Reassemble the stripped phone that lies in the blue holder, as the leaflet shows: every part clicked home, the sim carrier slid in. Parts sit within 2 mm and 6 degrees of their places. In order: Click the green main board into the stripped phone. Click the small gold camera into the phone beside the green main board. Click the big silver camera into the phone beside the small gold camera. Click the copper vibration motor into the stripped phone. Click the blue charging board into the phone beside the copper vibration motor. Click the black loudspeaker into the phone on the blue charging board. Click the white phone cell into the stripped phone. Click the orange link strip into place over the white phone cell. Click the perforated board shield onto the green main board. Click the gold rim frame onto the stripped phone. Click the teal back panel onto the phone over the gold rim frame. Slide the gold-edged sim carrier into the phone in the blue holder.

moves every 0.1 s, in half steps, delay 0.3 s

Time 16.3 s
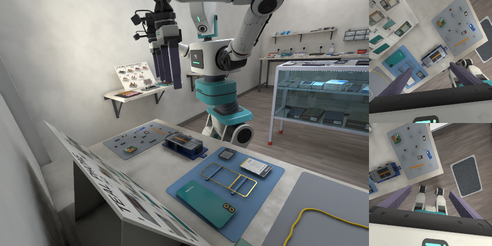C523 R466535487500600500472500596128e457480561 L488529404500600500472500596128e562472402

hold
B500500502
B500500508
B500500515
B500500523
L502500499 B500500531
B500500538
R501500497 B500500544
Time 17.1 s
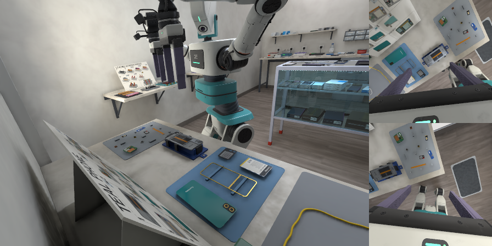C523 R468535483500600500468500595128e456480556 L493529402500600500468500595128e568472402

B500500550
L502500499 B500500557
B500500562
B500500566
B500500570
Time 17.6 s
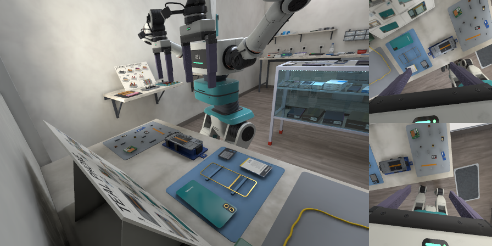C523 R477535469500600500451500587128e452480538 L516529393500600500451500587128e590472407

B500500574
L502500499 B500500577
B500500579
B500500581
B500500581
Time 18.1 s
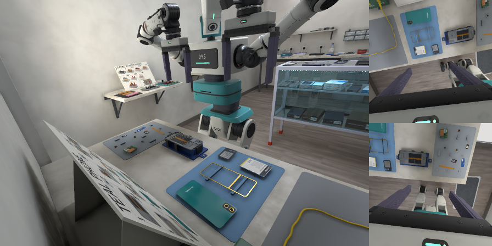C523 R495535450500600500429500571128e452480510 L554529388500600500429500571128e621472422

B500500581
B500500580
B500500579
B500500577
B500500574
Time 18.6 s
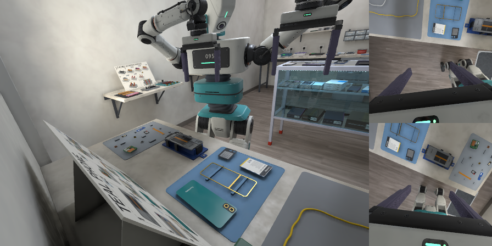C523 R521535436500600500411500545128e461480480 L597529396500600500411500545128e649472449

B500500570
B500500565
B500500561
B500500556
L497500499 B500500549
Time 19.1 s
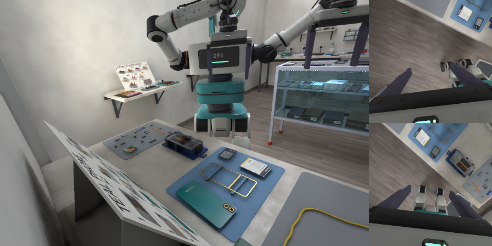C523 R547535431500600500402500518128e477480457 L631529414500600500402500518128e667472479

B500500543
B500500536
B500500529
B500500522
R498500501 B500500515
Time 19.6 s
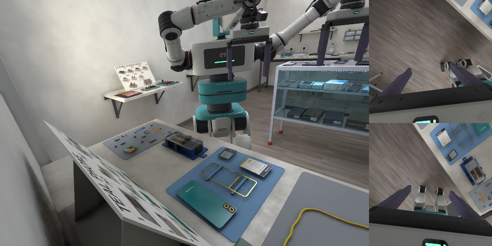C523 R564535432500600500400500500128e491480445 L649529430500600500400500500128e673472501

L497500499 B500500507
B505500502
L499500498 B517500500
B532500500
B544500500
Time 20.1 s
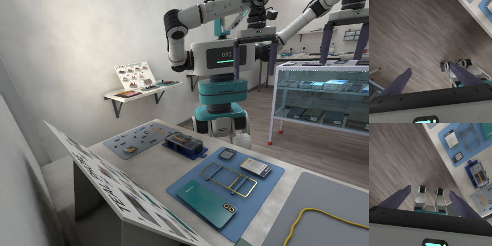C523 R568535433500600500400500495128e495480441 L654529434500600500400500495128e674472506

B553500501
R499500498 B557500501
L500500500 B557500501
B552500501
B544500501
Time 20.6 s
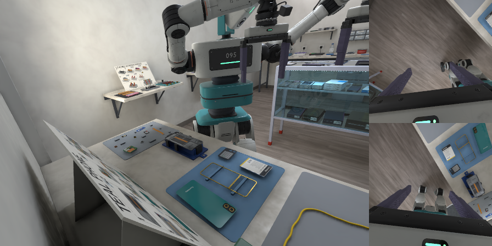C523 R570535408500600500400500495128e496480416 L655529409500600500400500495128e675472481

B532500500
B517500500
B504500498
B499500491
B499500481
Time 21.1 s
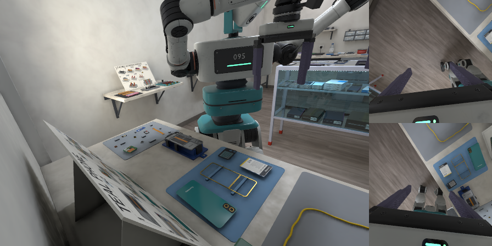C523 R571536385500600501400500495128e497480395 L656530388500600500400500495128e676472460

B500500470
R497502497 L499502496 B500500459
L497500499 B501500450
B501500443
B500500436
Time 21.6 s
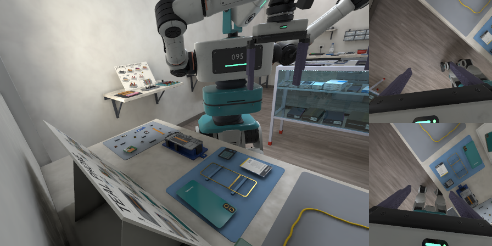C523 R562535385500600500400500504128e490480401 L648530380500600500400500504128e674472450

B500500430
L498498501 B500500426
B500500424
B500500424
B500500424
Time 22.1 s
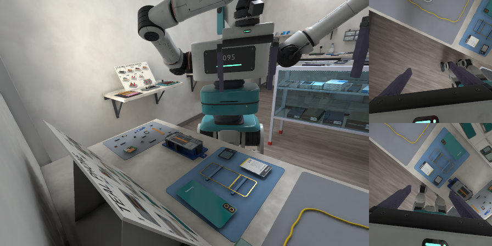C523 R538535386500600500404500529128e472480419 L619529359500600500404500529128e662471420

B500500426
R498500501 B500500430
B500500436
B500500443
R502500499 L502500499 B500500451
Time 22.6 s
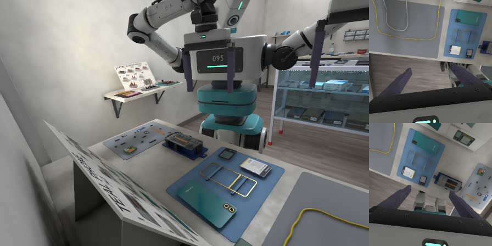C523 R513535394500600500417500555128e458480445 L582529345500600500417500555128e641471391

B500500459
B500500469
L503500501 B500500479
R502500499 B500500490
hold
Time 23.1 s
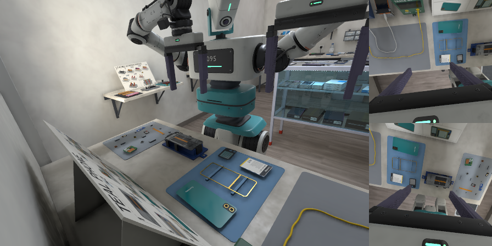C523 R498536403500600500428500569128e454480462 L558529342500600500428500569128e624471377

L502500499
hold
hold
hold
hold
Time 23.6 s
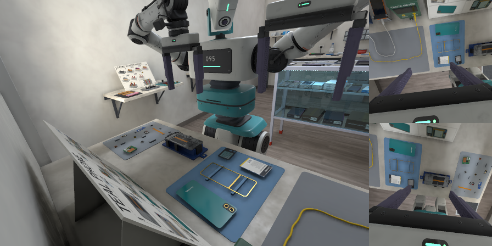C523 R497536404500600500429500570128e454480464 L556529342500600500429500570128e623472376

L504500499500498500500
L509502497500496500500
L516502497501494502500
L522502495501492502500e520506508
L528506495499492503500e523506511
L530508496499490503500e527510512
L534510495501488502500e529516511
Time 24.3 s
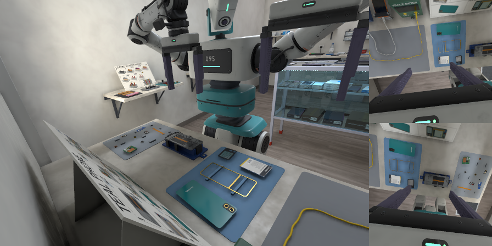C523 R497536404500600500429500570128e454480464 L559530341499600500426499568128e626473377

L537512496503486503500e531520511
L537516498503486503500e534522512
L538520500504486505500e534526512
L535524503504486505500e535532511
L531530504506486504500e532536508
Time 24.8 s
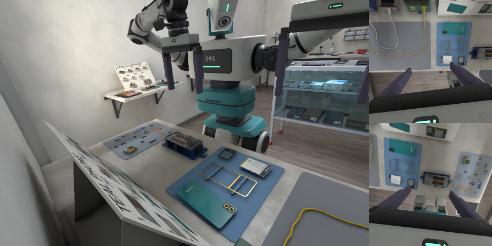C523 R497536404500600500429500570128e454480464 L568532340496600501419496559128e635478380

L528534508508488506500e532540506
L521538512508490506500e528544503
L513540515508490506500e526546502
L506542517508492506500e520550497
L498542520508496506500e517552494
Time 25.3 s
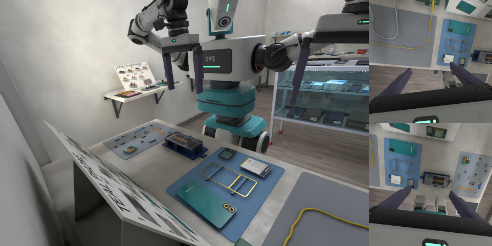C523 R497535404500600500429500570128e454480464 L577540342489599505413488548128e644489382

L489544523510500505500e511552490
L480542523510500505500e503552484
L473538526508502506500e498552482
L467534528506506504500e493548479
L463532529505508503500e487544475
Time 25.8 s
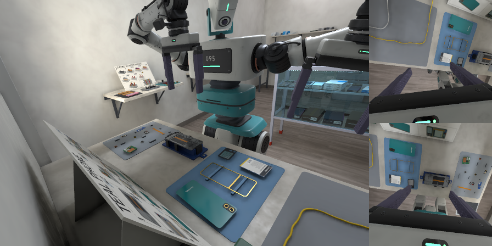C523 R497536404500600500429500570128e454481464 L576552347482598513412478542128e648503380

L461528528504510501500e482536472
L459524528502512499500e477528470
L461520528499512498500e475524470
L463514527497512499500
L464512525497514499500
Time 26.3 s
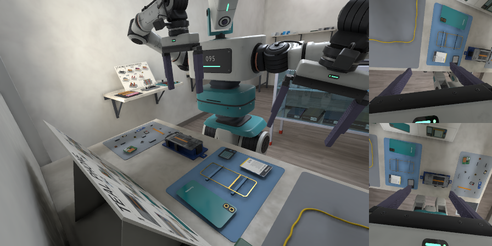C523 R497535404500600500429500570128e454480464 L566561355481596519416474547128e644514373

L467510521495514497500e467510471
Re499496503 L471506520494512494500e470496474
L475504519492512494500e470490478
L476500516489512493500e468486479
Re501498502 L481500513489510493500e473482482
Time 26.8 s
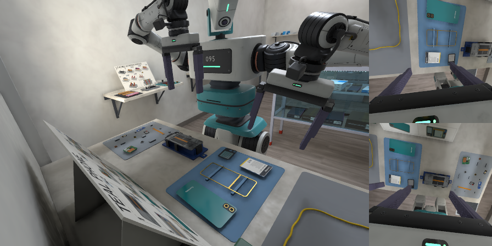C523 R497535404500600500429500570128e454480464 L556565362486597518422478558128e636518366

L489502510489510493500e477482487
L492498507490508495500e477484489
L493498504492506494500e484484490
L496500501492506494500e485484492
L498498501492504494500
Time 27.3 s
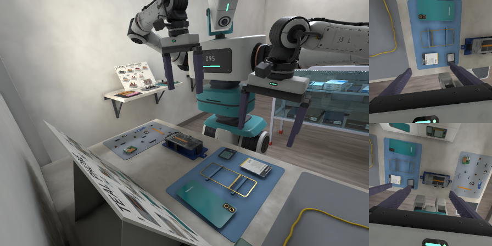C523 R497536404500600500429500570128e454480464 L552565365494599509427489567128e629513361

L498498501492502496500e492486496
L498498501495504497500
L500498500495502497500
hold
hold
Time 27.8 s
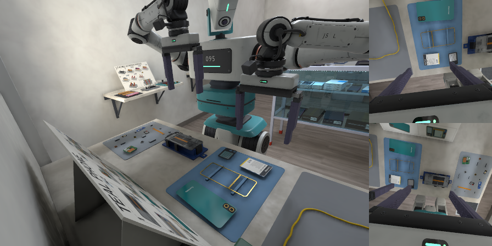C523 R497535404500600500429500570128e454480464 L551565365499600502429498571128e625509359

L500500500500502500500
hold
hold
R484512503500500500460
R466526505500498500460
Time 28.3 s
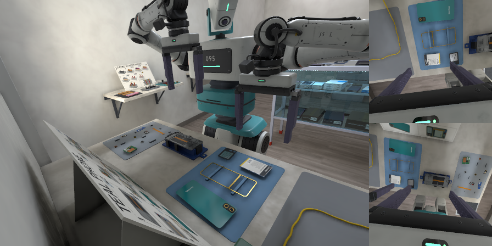C523 R497536404500600500429500570128e454480464 L551565365500600500430500572128e625509359

R444542508500496500460
R426556512500494500500
R418562513
R414564514500496500460
R414564514500494500468
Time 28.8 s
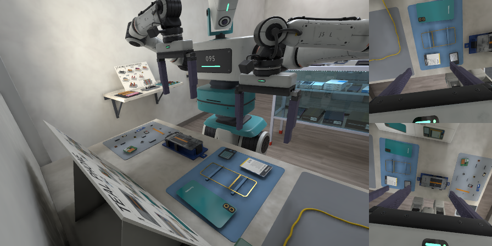C523 R488543405500600500427500569122e446486469 L551565365500600500430500572128e625509359

R414564514500494500500
R414566514501494502500
R414566514501494502500
R414564514501496502500e477532533
R413564512498496501500e481528532
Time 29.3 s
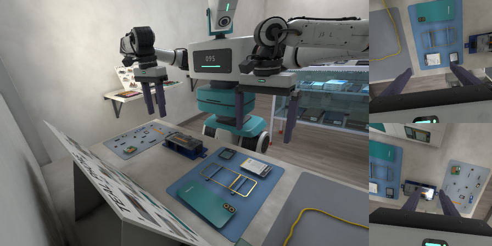C523 R464561409501600500424501565058e434498480 L551565366500600500430500572128e625509359

R416564513498494501500
R420564514
R437558508501496502500
R460554505
R482546502
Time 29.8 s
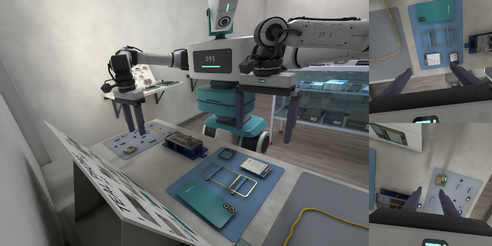C523 R440579413501600500421501561058e429508488 L551565366500600500430500572128e625509359

R492538503
R496520501
R500506500
hold
hold
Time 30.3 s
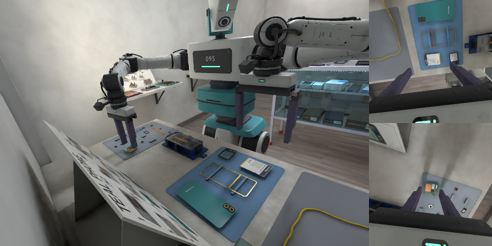C523 R432592414500600500420500560058e428514488 L551565365500600500430500572128e625509359

R500506500500498500500
R498512501
R498516501500498500500
R500514500
R500510500
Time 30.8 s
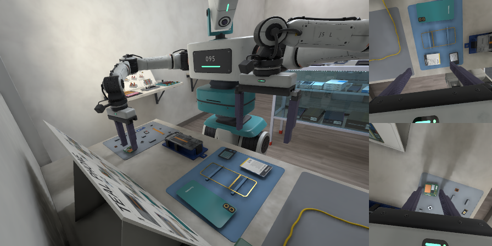C523 R432594414500600500419500559058e428515488 L551565365500600500430500572128e625509359

hold
hold
R502498499500500500480
hold
hold
hold
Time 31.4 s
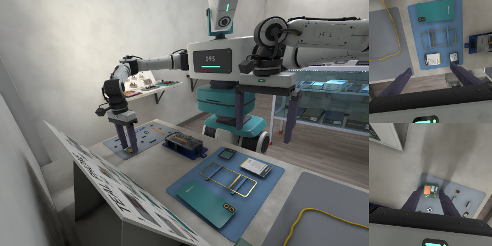C523 R432596414500600500419500559058e428516488 L551565365500600500430500572128e625509359

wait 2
R500498500
R500480500
R506462500
R532452494500502500500e504468494
R559452487500504500500
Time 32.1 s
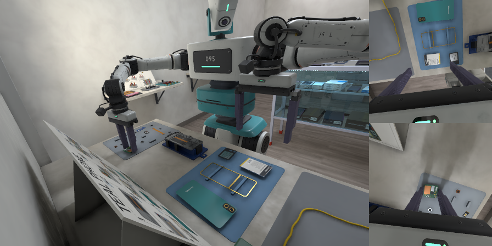C523 R432595414500600500419500558047e428515488 L551565365500600500430500572128e625509359

R584466480500506500500
R600486477501508497500
R606494475501508497500
R606494475500508500500
R606494475500508500500e530486446
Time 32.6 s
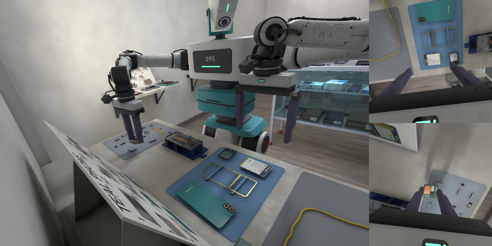C523 R447584411499600500421500562047e431509482 L551565366500600500430500572128e625509359

R606494475499508498500e534488444
R604494476499506498500e540490442
R604494476499506498500
R596496479499508498500
R582502481500506500500
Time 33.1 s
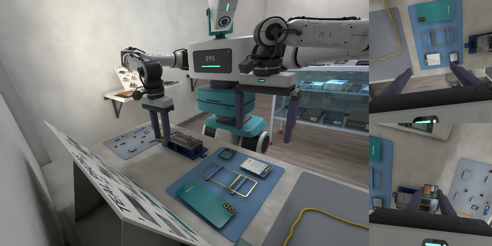C523 R476582404500600500426500568047e440506467 L551565365500600500430500572128e625509359

R553518487
R523528494497502499500
R506520498
R500506500
hold
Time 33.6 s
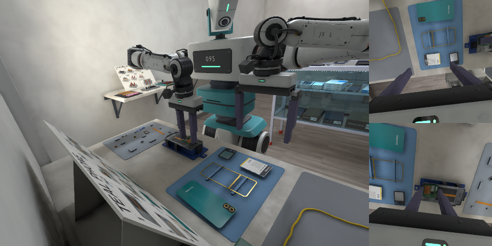C523 R497584399499600501430499571047e449508456 L551565365500600500430500572128e625509359

hold
R500506500
R500512500500500500510
R500510500500500500508
hold
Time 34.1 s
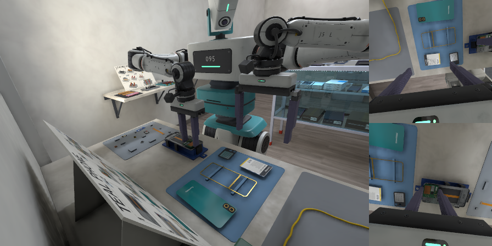C523 R498587399500600500430500571047e449508456 L551565365500600500430500572128e625509359

hold
hold
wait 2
R500496500
R500492500500500500460
R500494500500500500460
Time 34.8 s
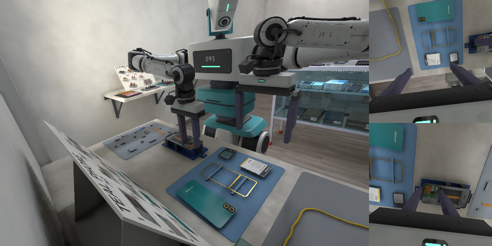C523 R498588399500600500430500571055e449509456 L551565365500600500430500572128e625509359

R500498500500498500460
hold
R500498500500500500460
hold
R500500500
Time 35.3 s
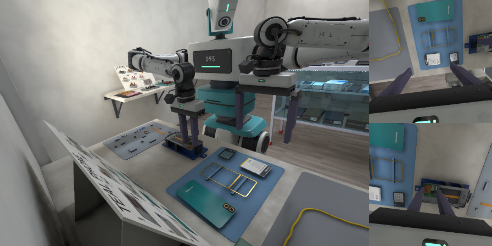C523 R498587399500600500429500571019e449509456 L551565365500600500430500572128e625509359

hold
hold
hold
R500502500
R500508500
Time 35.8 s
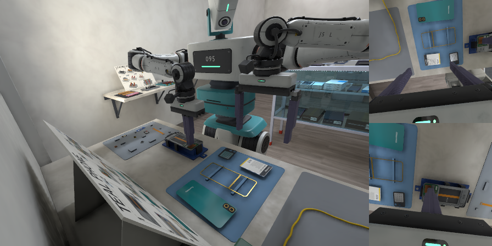C523 R498587399500600500430500571000e449509456 L551565365500600500430500572128e625509359

R500514500
R502518499
R502518499
R500520500 L499500498
hold
R501518502
